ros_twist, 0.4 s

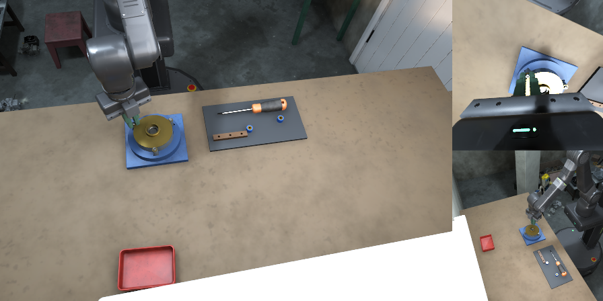R 514 -2 70, 0 -1 -100, -41 91 -1, 7. Base. Camera 986 120 750, -46 13 -88, 18 98 6

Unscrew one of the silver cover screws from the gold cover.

twist: {linear: {x: -0.001, y: -0.001, z: 0.000}, angular: {x: 0.00, y: 0.00, z: 2.18}}
gripper: {position: 0.000}
cmd_vel: {linear: {x: 0.000, y: 0.000}, angular: {z: 0.000}}
